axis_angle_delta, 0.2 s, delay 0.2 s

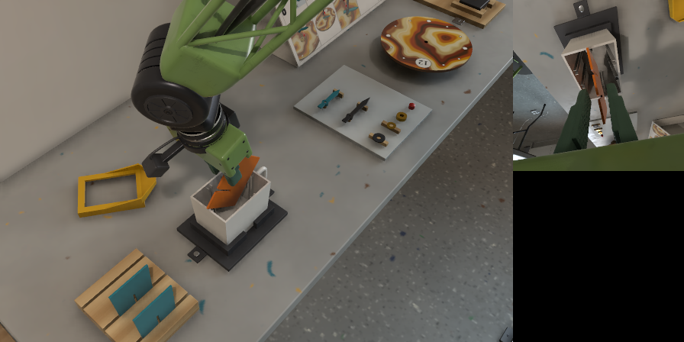R 668 68 132, 0 -28 -96, 100 0 0, 24. Camera 299 427 743, 42 -49 -76, -75 -66 0

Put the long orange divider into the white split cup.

position: 0.0 -0.6 -2.4
